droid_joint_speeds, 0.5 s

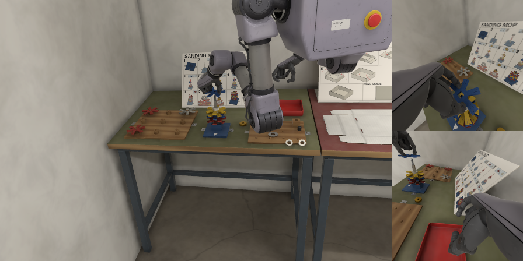R joints 31 -5 71 35 -92 -35, 551 -97 918, -34 22 -92, 63 77 -5, 20, tips 15 22 108, 23 71 109, 5 44 74, -11 40 66, -27 38 59. L joints -9 -5 126 -15 -77 51, 432 276 977, 27 -30 -91, -69 -72 4, 18, tips 14 -23 124, 22 -67 125, 5 -44 63, -12 -42 57, -28 -40 51. Torso joints 553. Base. Camera -851 521 1494, 88 -10 -47, -17 -98 -10

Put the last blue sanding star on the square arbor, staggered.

[0.00, 0.00, 0.00, 0.00, 0.00, 0.00, 0.79, 0.000, 0.000, 0.000, 0.000, 0.000, 0.000, 0.000, 0.000, 0.000, 0.000, 0.000, 0.000, 0.000, 0.000, 0.000, 0.08, -0.12, -0.11, -0.22, -0.05, -0.08, 0.97, 0.002, -0.001, 0.000, 0.000, 0.000, 0.000, 0.000, -0.002, -0.002, 0.000, -0.004, -0.003, 0.000, -0.002, 0.000, 0.000, 0.000, 0.000, 0.000]
